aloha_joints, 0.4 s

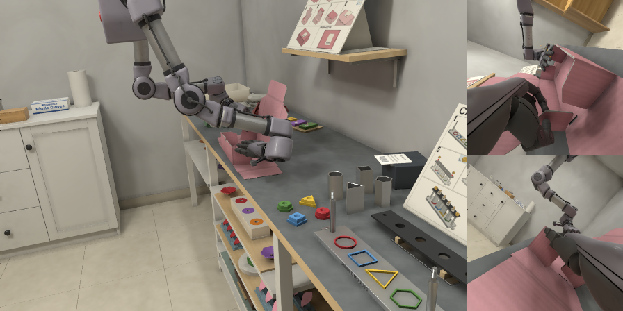R joints 12 10 59 74 -98 -116, 351 -161 801, -8 51 -86, -20 84 51, 29, tips 56 104 74, 30 143 98, 5 153 102, -20 144 97, -44 122 85. L joints -12 -1 102 56 -63 -109, 407 102 861, 54 -22 -81, -4 96 -29, 5, tips 15 -30 109, 22 -56 110, 5 -44 74, -11 -40 66, -27 -38 59. Torso joints 598. Base. Camera 49 -1466 1318, 17 93 -33, 98 -21 -8
[-0.205, -0.025, 1.781, 0.983, -1.103, -1.901, 0.05, 0.015, -0.030, 0.109, 0.022, -0.056, 0.110, 0.005, -0.044, 0.074, -0.011, -0.040, 0.066, -0.027, -0.038, 0.059, 0.211, 0.178, 1.022, 1.290, -1.707, -2.025, 0.30, 0.056, 0.104, 0.074, 0.030, 0.143, 0.098, 0.005, 0.153, 0.102, -0.020, 0.144, 0.097, -0.044, 0.122, 0.085, 0.598, 0.000, 0.000, 0.000]

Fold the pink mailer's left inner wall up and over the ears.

[-0.208, -0.024, 1.784, 0.984, -1.104, -1.900, 0.00, 0.015, -0.038, 0.108, 0.021, -0.050, 0.110, 0.005, -0.044, 0.074, -0.011, -0.040, 0.066, -0.028, -0.037, 0.059, 0.179, 0.176, 1.082, 1.277, -1.681, -2.043, 0.29, 0.056, 0.104, 0.074, 0.030, 0.143, 0.097, 0.005, 0.153, 0.102, -0.020, 0.144, 0.097, -0.044, 0.119, 0.088, 0.598, 0.000, 0.000, 0.000]
